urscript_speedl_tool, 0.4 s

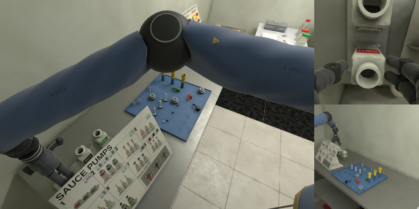R -378 628 196, 2 100 -1, 86 -2 -51, 67, tips 0 -45 176, 15 45 178, -15 45 178. Base. Camera 729, 0 74 67, 100 -1 0

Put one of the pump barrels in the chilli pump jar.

speedl(in_tool([-0.001, 0.001, -0.023, 0.00, 0.00, 0.00]), a=5)
rq_move(134)
set_thumb([0.000, -0.003, 0.001])
set_index([0.000, -0.003, 0.002])
set_middle([0.000, -0.003, 0.002])
set_base([0.000, 0.000, 0.000])
